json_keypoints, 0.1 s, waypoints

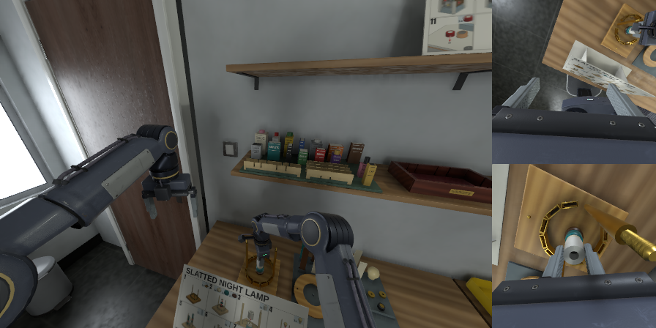R 574 -97 872, 0 0 -100, 99 13 0, 32. L 457 186 1260, 0 0 -100, 0 -100 0, 110. Base. Camera 66 -4 1591, 91 -5 -41, -5 -100 0
{"right": {"points": [573.6, -97.1, 991.5, 547.9, -100.6, 871.5, 599.5, -93.9, 871.6]}, "left": {"points": [456.8, 186.0, 1380.2, 456.6, 121.0, 1260.3, 456.6, 251.0, 1260.2]}, "base": [0.0, 0.0, 0.000]}

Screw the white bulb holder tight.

{"right": {"points": [574.1, -96.6, 991.5, 552.5, -88.7, 871.5, 595.6, -104.9, 871.5]}, "left": {"points": [457.0, 186.1, 1380.1, 456.9, 121.1, 1260.1, 456.9, 251.1, 1260.1]}}
